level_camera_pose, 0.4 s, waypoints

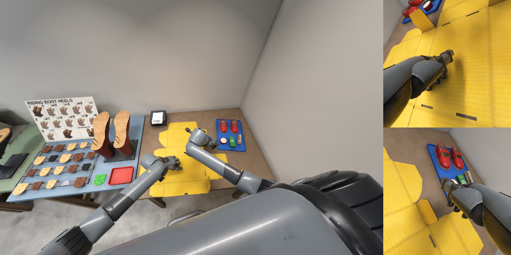R 83 701 396, -13 99 -8, 81 15 57, 0, tips 67 95 79, 27 81 105, 6 85 111, -16 79 106. L -135 796 292, -12 99 -9, -74 -15 -66, 0, tips 67 -95 79, 27 -81 105, 6 -85 111, -16 -79 106. Base. Head -17 52. Camera 805, 0 78 62, 100 0 0
R521675349487599492581515557000t500500500i500500500m500500500r500500500 L466699323488599491426485434000t500500500i500500500m500500500r500500500 B500500500 E500500

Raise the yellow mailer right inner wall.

R544678338480598492591522534000r500499500 L465702322485598487427480435000m500488506 E501500
